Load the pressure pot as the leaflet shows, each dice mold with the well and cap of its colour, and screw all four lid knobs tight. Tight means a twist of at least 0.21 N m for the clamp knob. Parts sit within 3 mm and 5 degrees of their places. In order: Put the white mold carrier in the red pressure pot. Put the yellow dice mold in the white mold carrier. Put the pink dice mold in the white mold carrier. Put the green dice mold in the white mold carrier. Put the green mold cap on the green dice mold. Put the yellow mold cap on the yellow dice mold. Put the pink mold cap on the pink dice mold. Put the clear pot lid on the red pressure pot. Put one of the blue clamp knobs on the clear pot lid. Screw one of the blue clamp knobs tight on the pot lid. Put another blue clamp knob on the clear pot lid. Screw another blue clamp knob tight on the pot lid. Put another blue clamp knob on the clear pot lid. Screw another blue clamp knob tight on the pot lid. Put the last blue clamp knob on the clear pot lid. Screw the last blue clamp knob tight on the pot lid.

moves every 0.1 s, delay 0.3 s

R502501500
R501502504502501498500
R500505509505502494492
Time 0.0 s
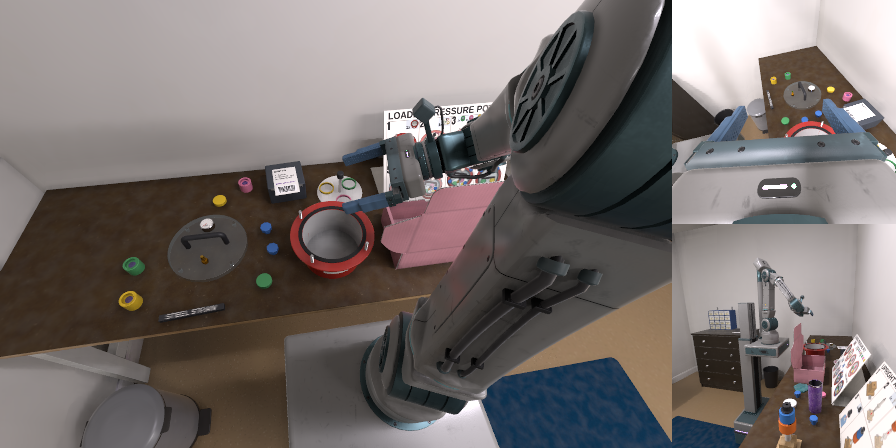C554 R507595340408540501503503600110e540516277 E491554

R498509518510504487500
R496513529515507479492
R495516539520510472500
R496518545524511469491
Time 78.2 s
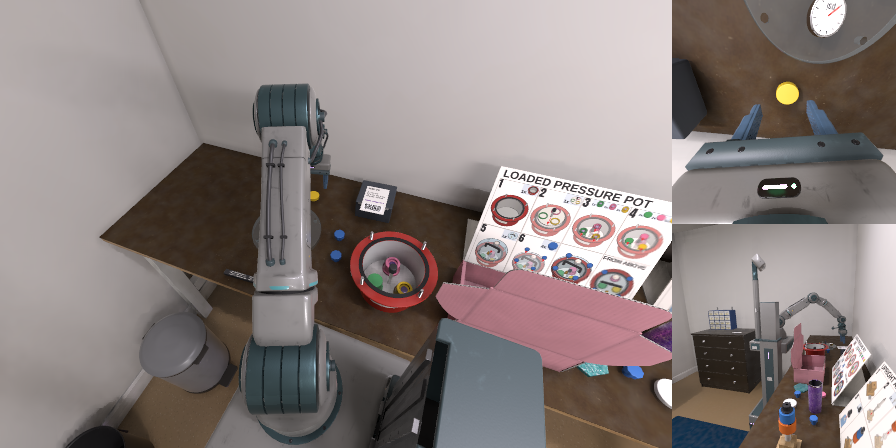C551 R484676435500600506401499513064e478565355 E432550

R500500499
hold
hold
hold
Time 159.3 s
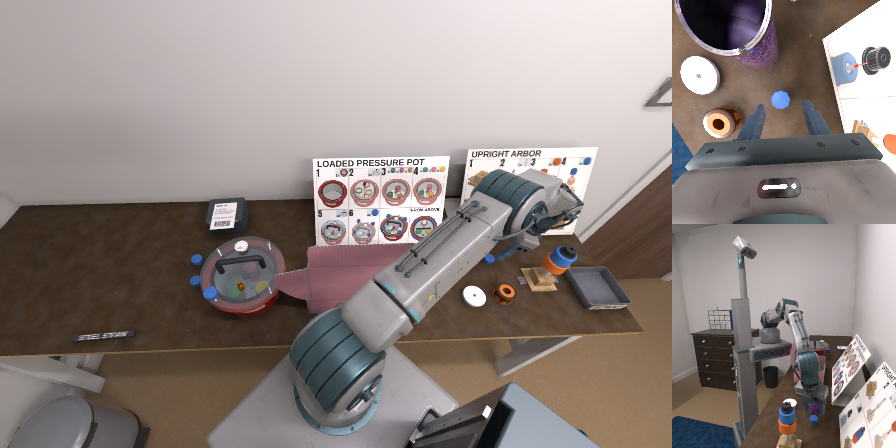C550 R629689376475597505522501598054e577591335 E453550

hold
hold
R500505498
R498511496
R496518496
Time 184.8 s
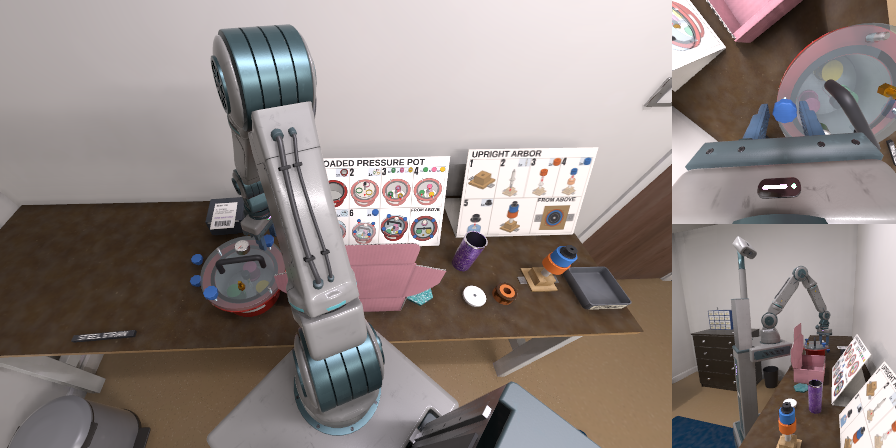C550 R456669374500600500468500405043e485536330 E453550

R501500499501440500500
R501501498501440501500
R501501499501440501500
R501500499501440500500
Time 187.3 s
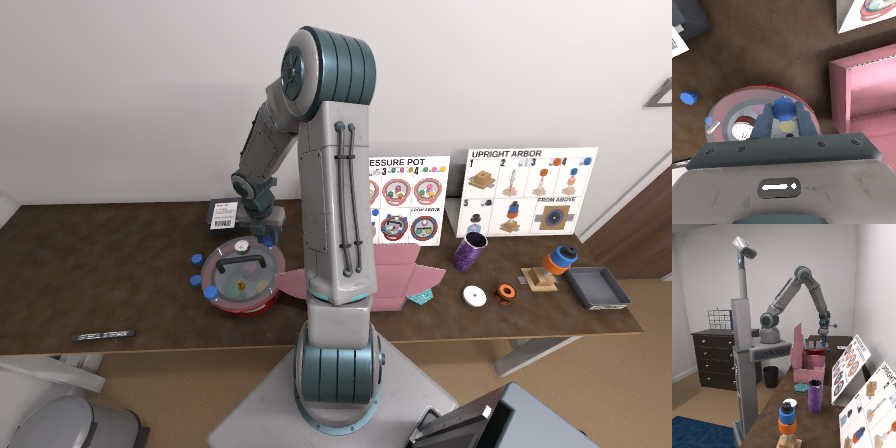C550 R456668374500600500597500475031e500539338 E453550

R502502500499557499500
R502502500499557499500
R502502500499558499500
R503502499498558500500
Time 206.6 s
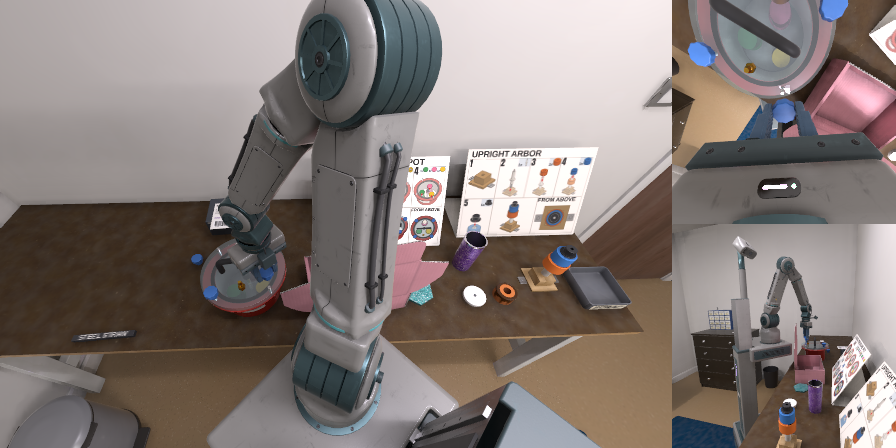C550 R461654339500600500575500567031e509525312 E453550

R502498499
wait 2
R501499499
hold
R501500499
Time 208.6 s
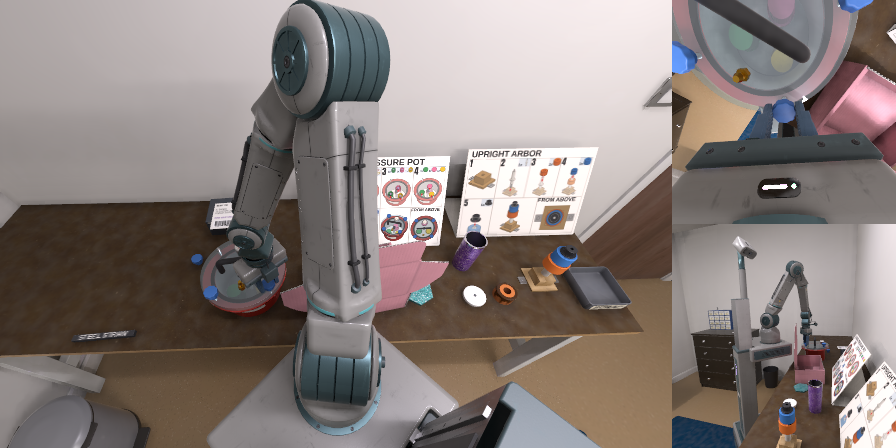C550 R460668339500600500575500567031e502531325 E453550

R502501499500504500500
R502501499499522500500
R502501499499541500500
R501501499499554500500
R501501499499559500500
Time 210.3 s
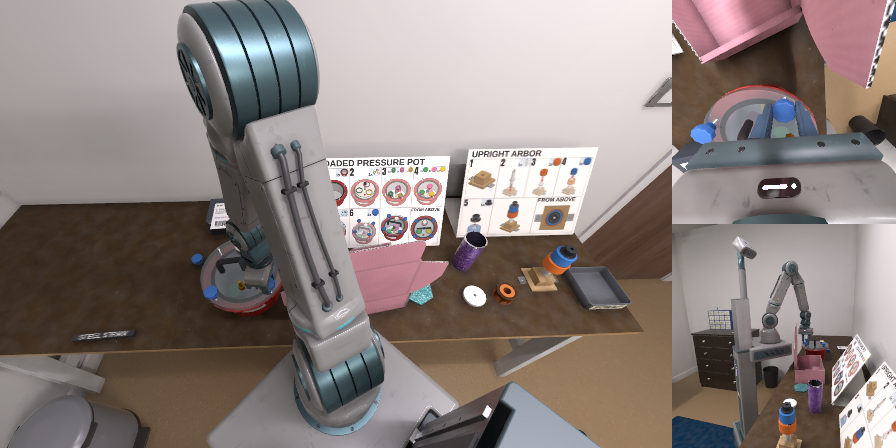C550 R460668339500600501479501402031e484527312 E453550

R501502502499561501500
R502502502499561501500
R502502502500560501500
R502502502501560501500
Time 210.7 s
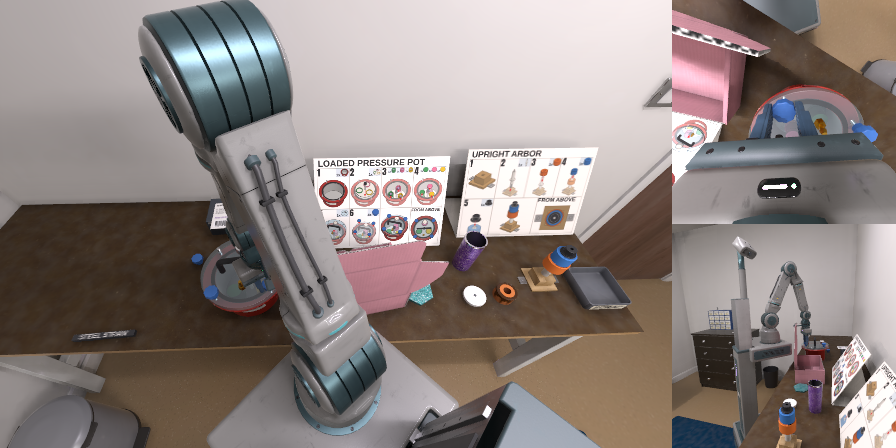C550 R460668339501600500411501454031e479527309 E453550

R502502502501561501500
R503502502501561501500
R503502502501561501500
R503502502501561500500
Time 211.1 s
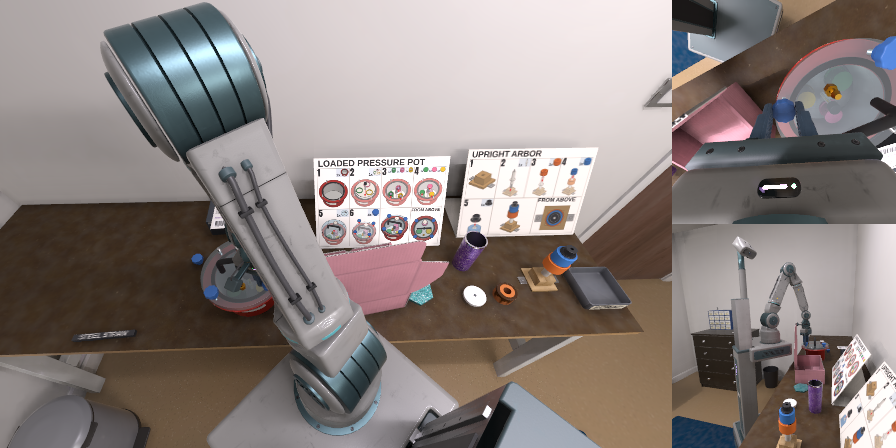C550 R460668339501600499408501540031e474527305 E453550

R503502502501560500500
R503502502501560500500
R504502502500561500500
R504502502500560500500e475511494
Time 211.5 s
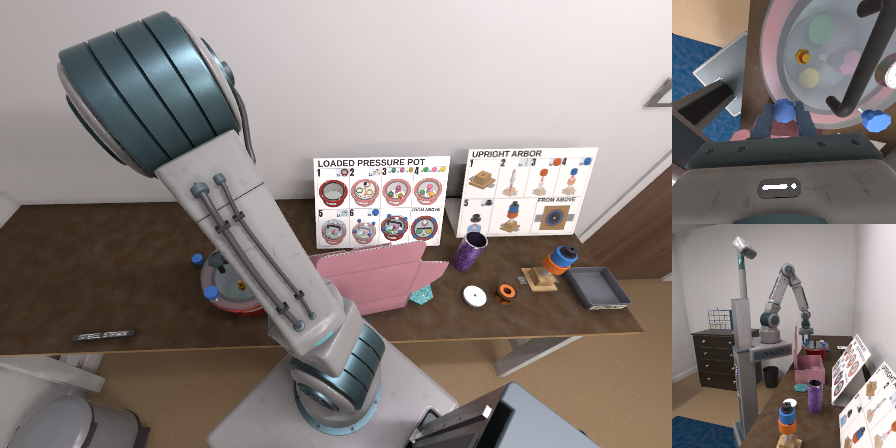C550 R460668339500600499474501596031e469528302 E453550

R504503501500557499500e474512494
R504503501500551499500e474512493
R503502501500531500500e479511497
R503502501500512500500
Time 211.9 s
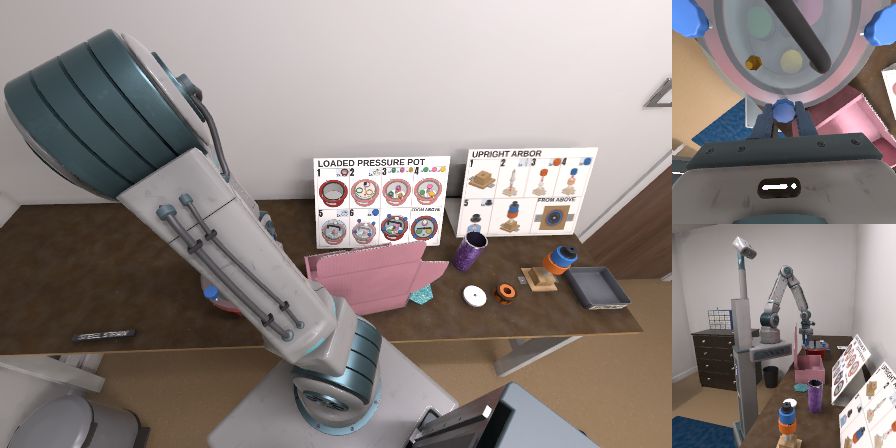C550 R460668339499600500558501582031e463530297 E453550

hold
hold
R501501500500500500500
hold
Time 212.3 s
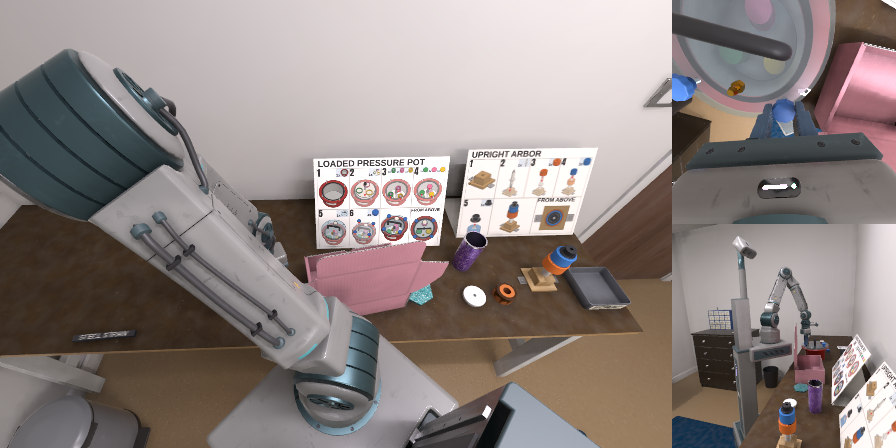C550 R460668339500600500589500545031e458532294 E453550

hold
hold
R501501499500500500500
hold
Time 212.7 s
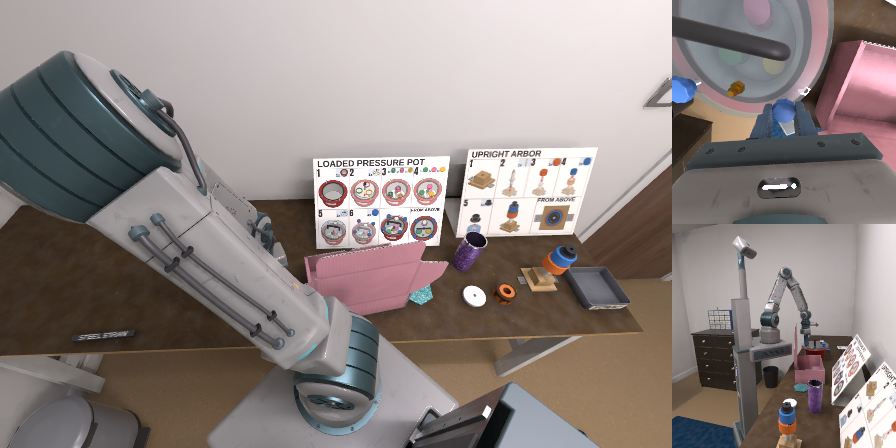C550 R460668339500600500590500544031e457532294 E453550

hold
hold
R501501499500499500512
hold
hold
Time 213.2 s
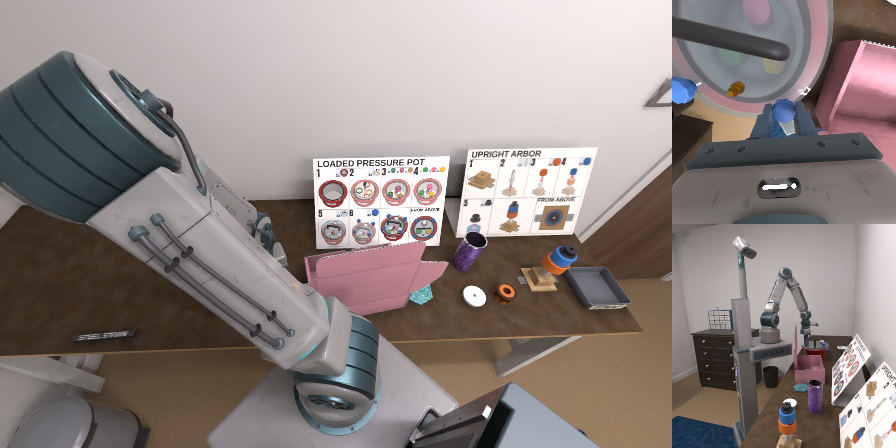C550 R460668339500600500590500543031e457532294 E453550

R502501500500485500500
R503501500500464500500
R503501501500450500500
R502501500500443500500
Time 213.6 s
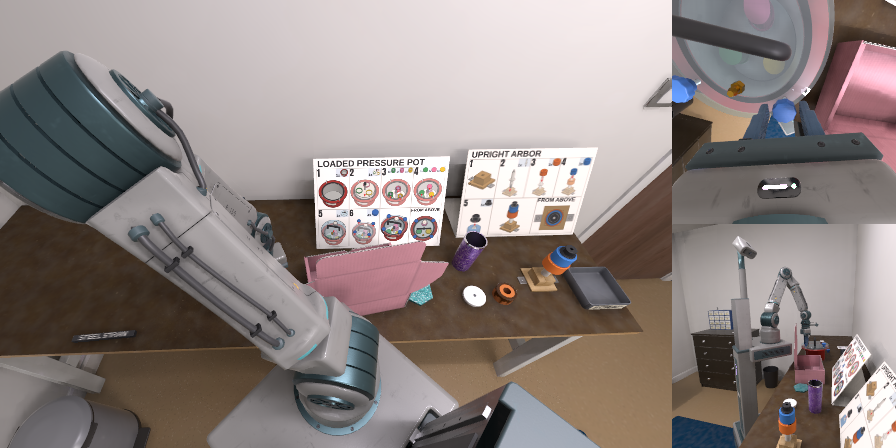C550 R460668339500600500589500546043e457532294 E453550

R500501499501440500500
R500501499501440500500
R501500499500440500500
R501500499500440500500
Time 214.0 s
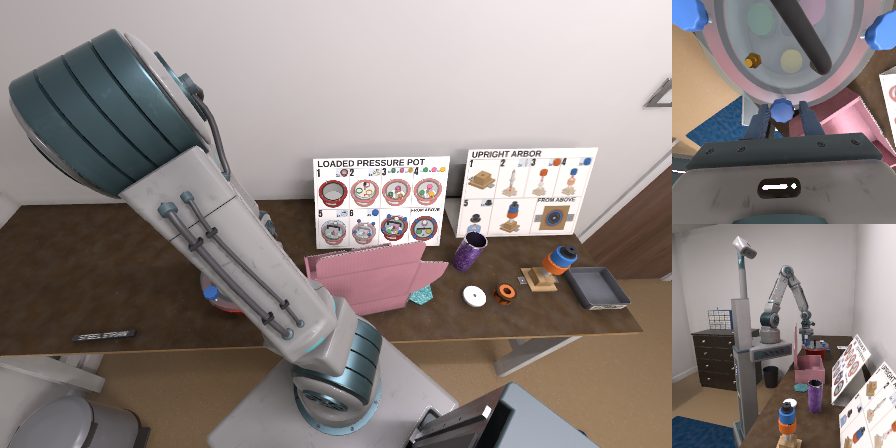C550 R460668339500600500534500594043e463530298 E453550

R501501499500440500500
R501501499500440500500
R501501500500440500500
R501500499501440500500
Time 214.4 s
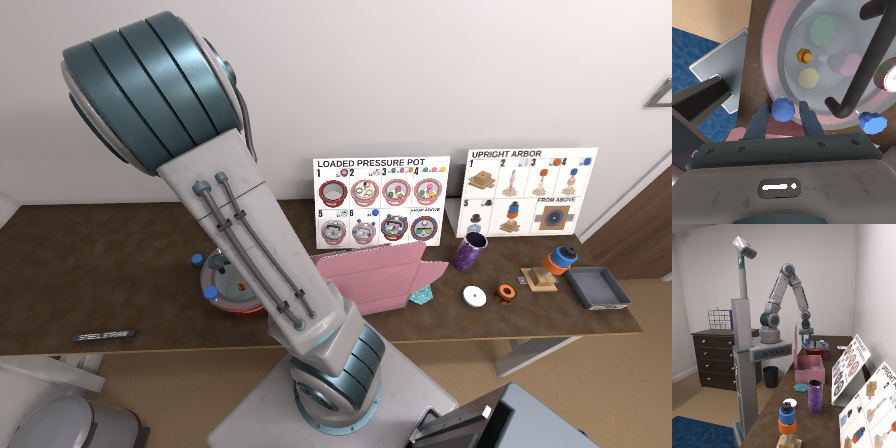C550 R460668339500600500449500586043e470528302 E453550

R500500499501440500500
R500501499500440500500
R501501499500440500500
R501501499500440500500
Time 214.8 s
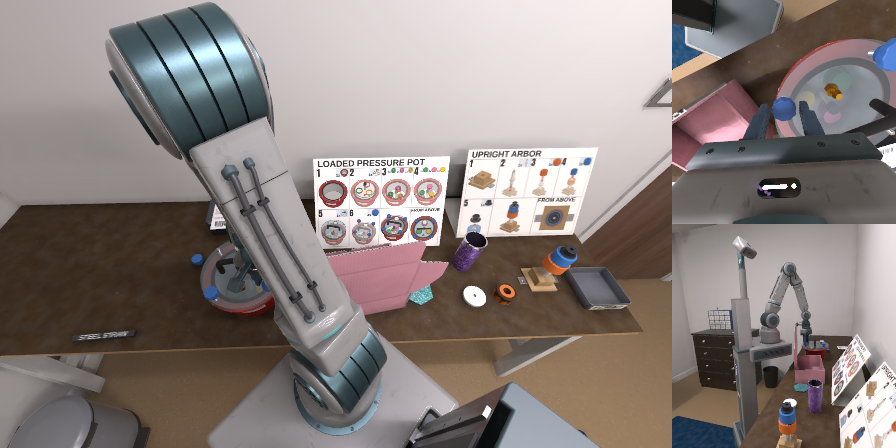C550 R460668339500600500401500515043e475527306 E453550

R501500499501440500500
R501501499501440500500
R501501499500440500500
R501501499500440500500
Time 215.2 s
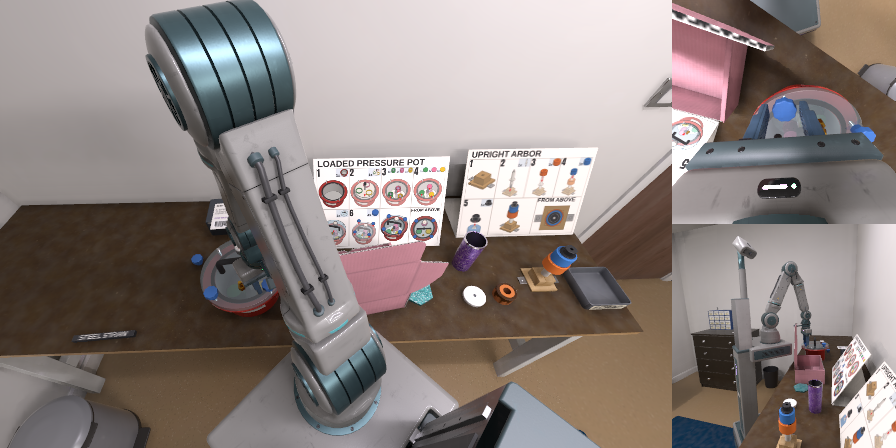C550 R460668339500600500426500433043e480527310 E453550

R501500499501440500500
R501500499501440500500
R501500499501440500500
R501501499501440500500
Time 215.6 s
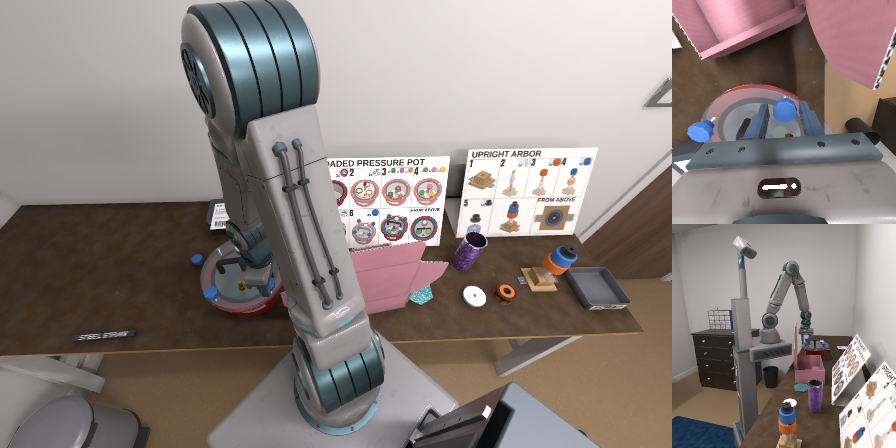C550 R460668339500600500505500400043e485527314 E453550

R501501499500440500500
R501500499500440500500
R501500499500440501500
R501500499501440501500
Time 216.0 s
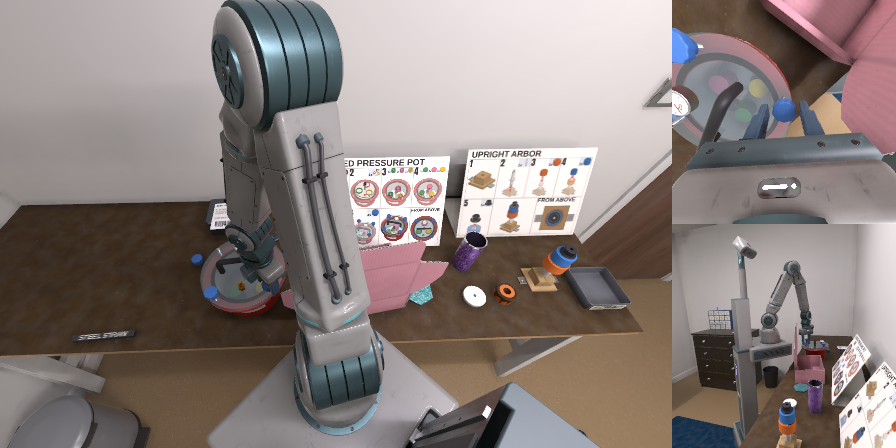C550 R460668339500600500580500441043e490528317 E453550

R500501499501442501500
R501501499501447500500
R501501499500461500500
R501500499500479500460
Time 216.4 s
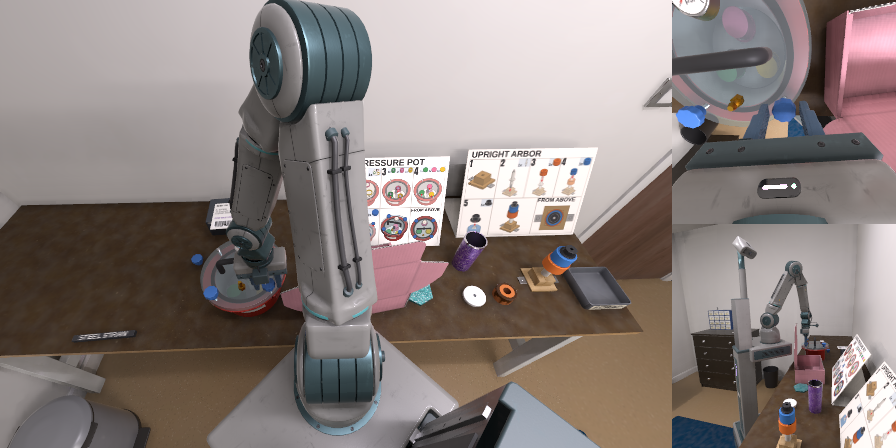C550 R460668339500600500597500524043e497529322 E453550

R501500499500493500460
R501501499500499500460
R501501499500500500490
R501501499500500500490
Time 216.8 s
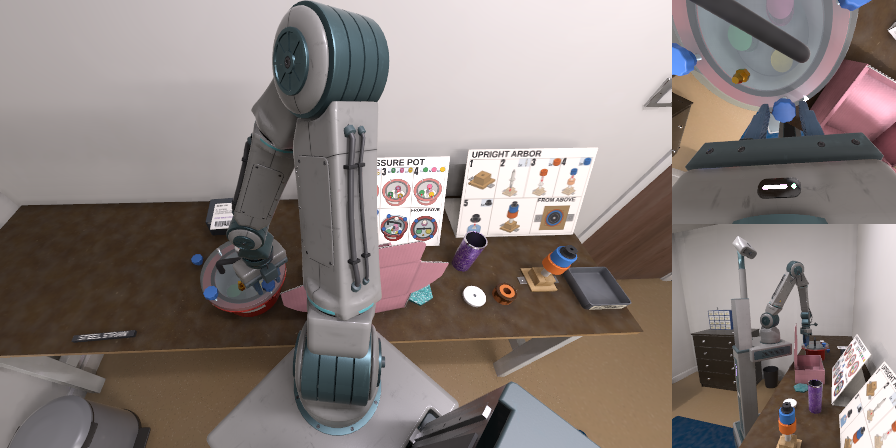C550 R460668339500600500575500566032e502531326 E453550

R501501499500514500490
R501501499500535500500
R501501499500550500500
R501501499499557500500
R501501499499560500500
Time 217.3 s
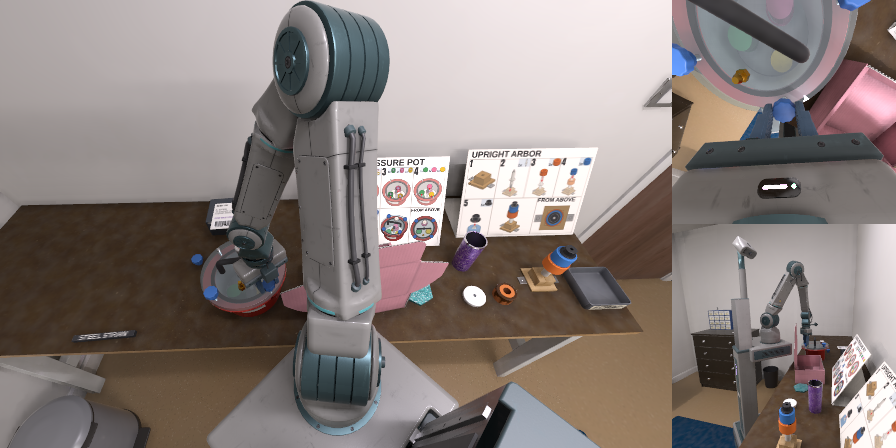C550 R460668339500600500579500561031e501531326 E453550

R500501499499561500500
R500501499499561500500
R500501499499560500500
R500501499499560500500
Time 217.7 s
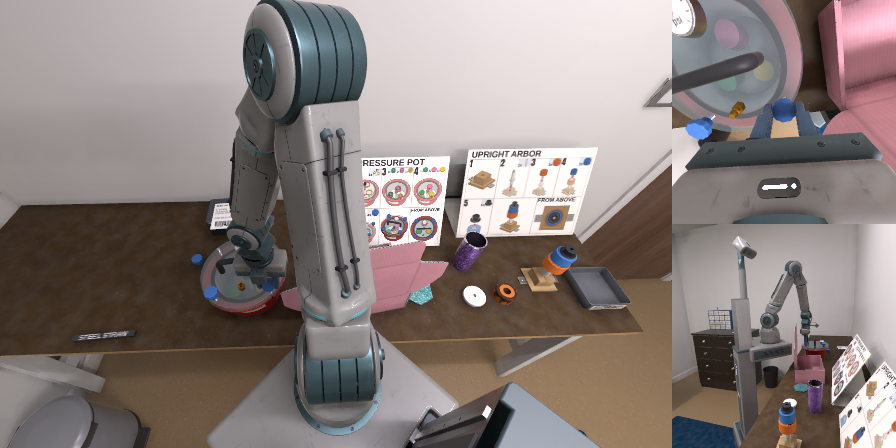C550 R460668339500600500599500486031e495529321 E453550

R500501500499560500500
R500501500499561500500
R500501500499561500500
R500502500499560500500
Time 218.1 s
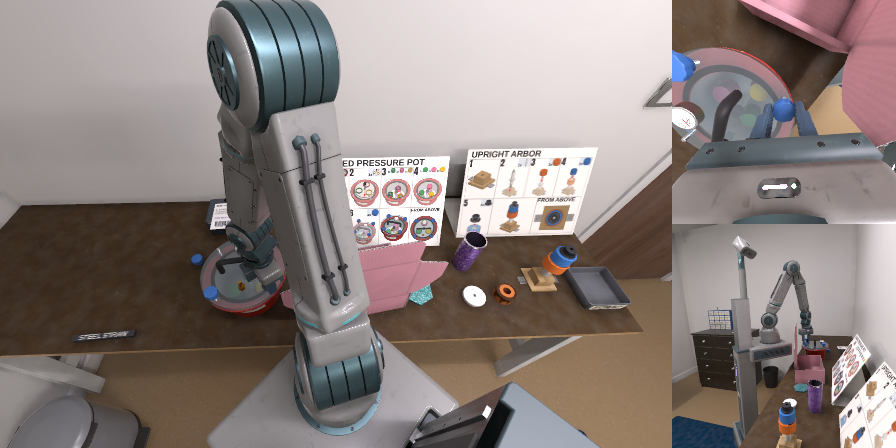C550 R460668339500600500552500415031e488527316 E453550

R500502500499560501500
R500502501499561501500
R501502501498561501500
R501502501499560501500
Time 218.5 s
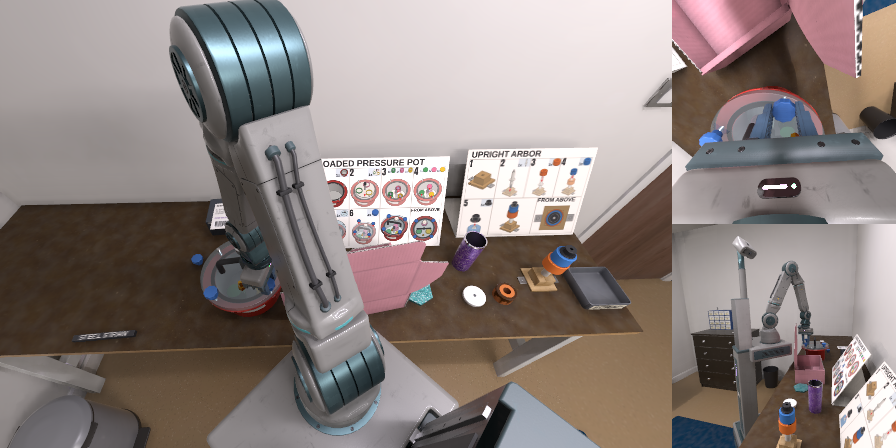C550 R460668339500600501467501406031e483527312 E453550

R501502501499560501500
R501502501500561501500
R501502501500561501500
R502502502500561501500
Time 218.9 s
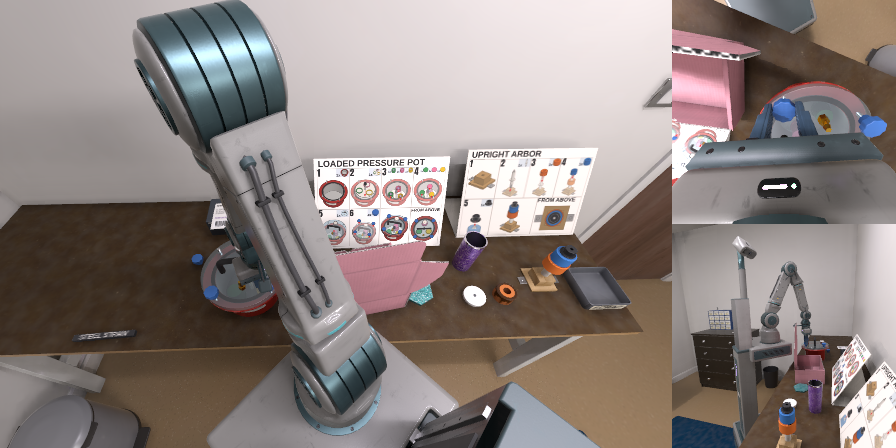C550 R460668339501600500406501466031e478527309 E453550

R502502502501561501500
R502502501501561501500
R502502501501560500500
R503502501501560500500
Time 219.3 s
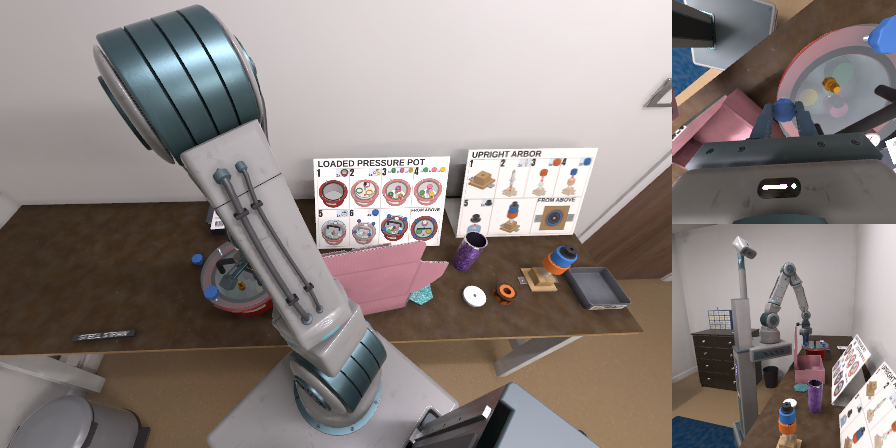C550 R460668339501600499415501552031e473528305 E453550

R503502501501561500500
R503502501501561500500
R503502501500561500500
R503503501500558500500
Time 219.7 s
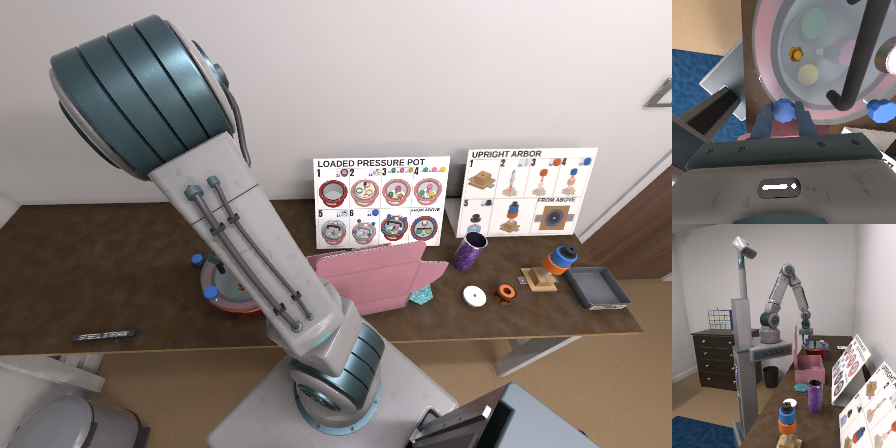C550 R460668339500600499486501599031e467529301 E453550

R503503501500555500500
R503503501500540500500
R503503501500519500500
hold
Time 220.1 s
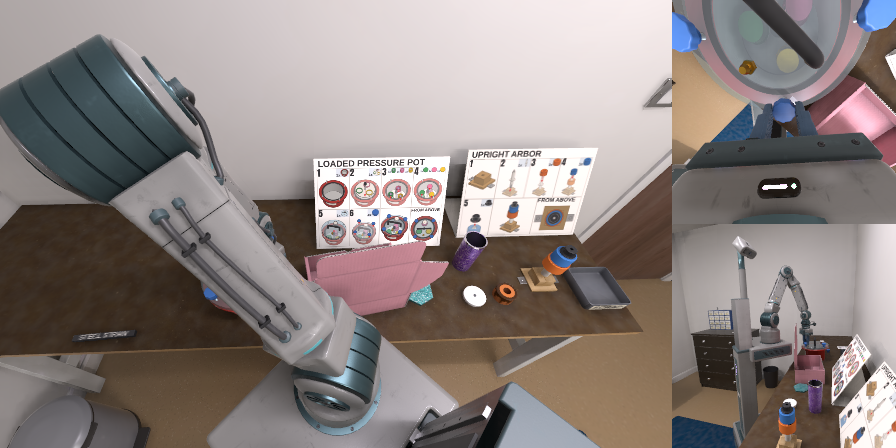C550 R460668339500600500567501574031e461531297 E453550

hold
R501501500500500500500
hold
hold
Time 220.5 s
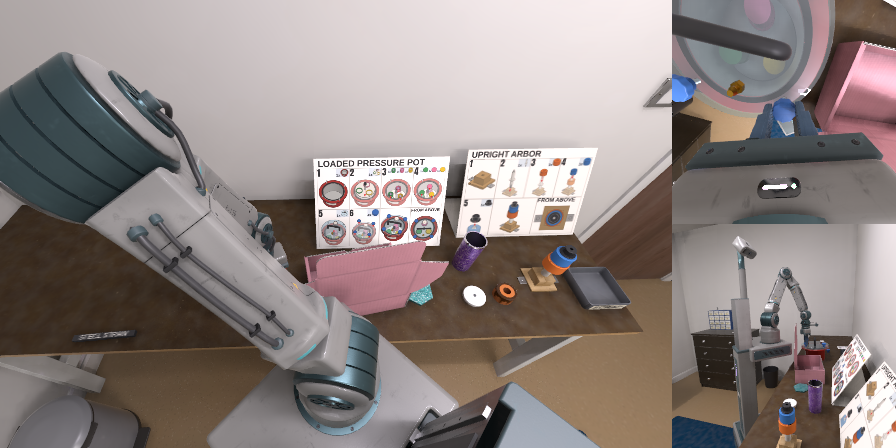C550 R460668339500600500589500545031e457532294 E453550

hold
R501501499500500500500
hold
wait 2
R501501499500499500512
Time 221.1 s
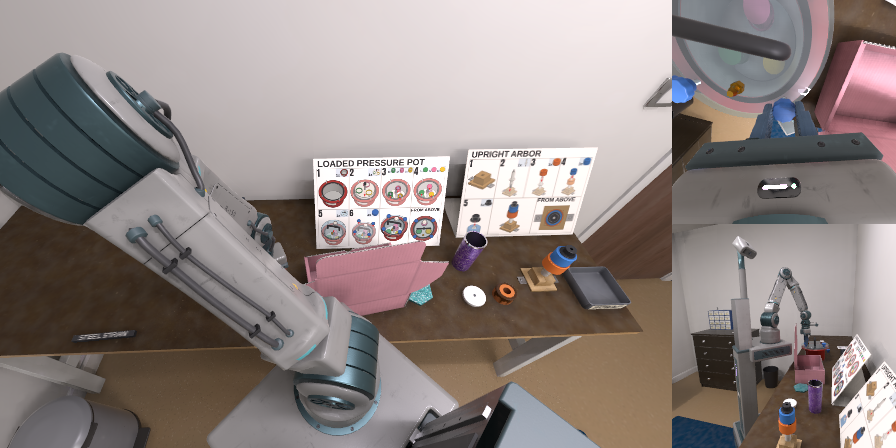C550 R460668339500600500590500544031e457532294 E453550

hold
R501501499500500500500
hold
R501501500500499500500
R502501500500483500500
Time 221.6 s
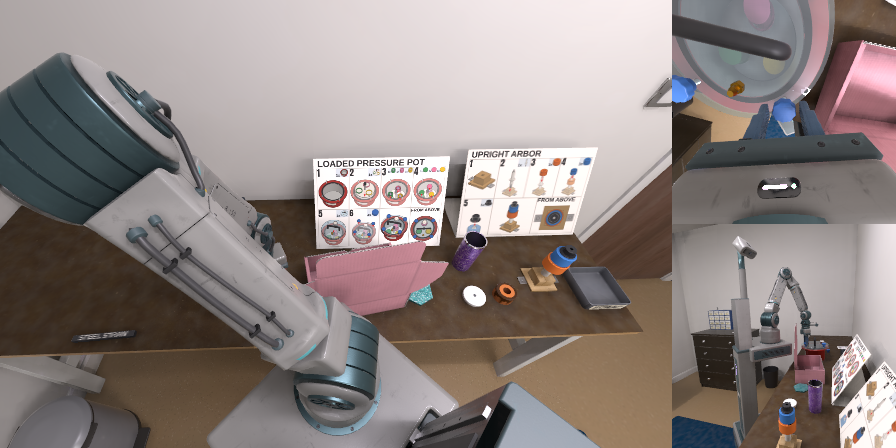C550 R460668339500600500590500544043e457532294 E453550

R502501500500463500500
R502501500500449500500
R501501499500442500500
R501500499501440500500
R501500499501440500500
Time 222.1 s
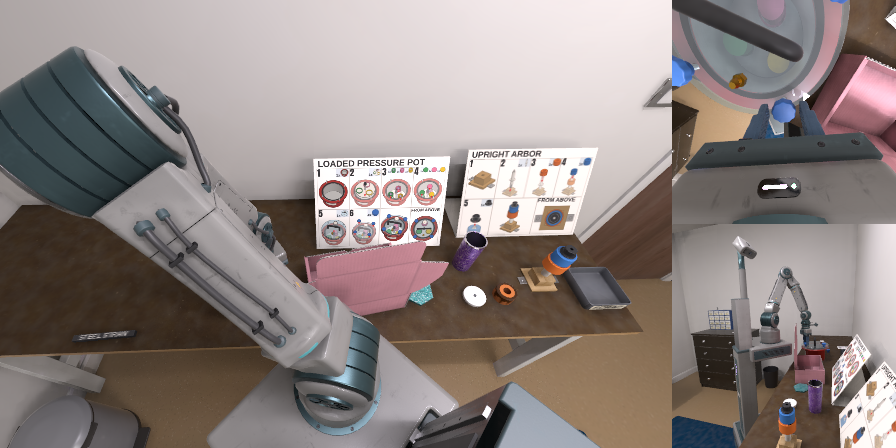C550 R460668339500600500576500565043e459531295 E453550

R501501499500440500500
R501501499500440500500
R501501500500440500500
R501500499500440500500
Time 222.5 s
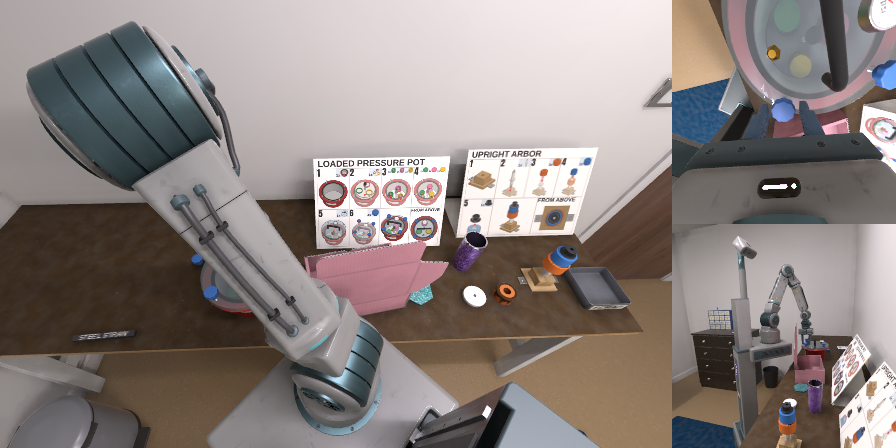C550 R460668339500600500500500600043e466529300 E453550

R500501499500440500500
R500501499501440500500
R501501499501440500500
R501500499500440500500
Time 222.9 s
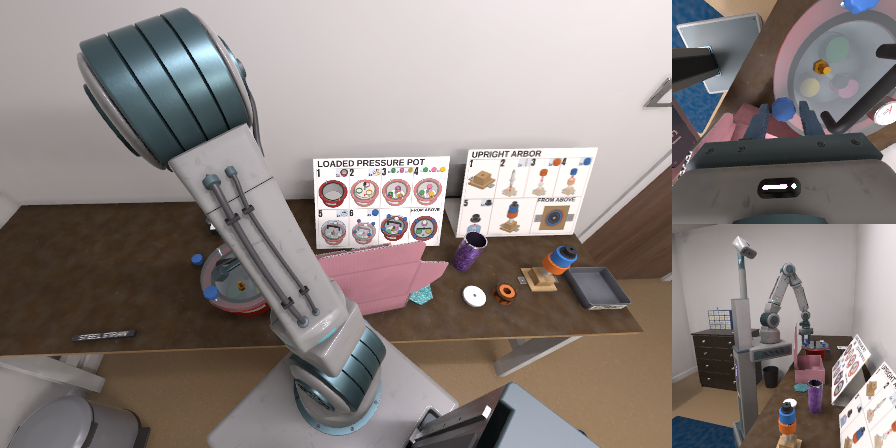C550 R460668339500600500422500563043e472528304 E453550

R501500499500440500500
R501501500500440500500
R501501499501440500500
R501501499501440500500
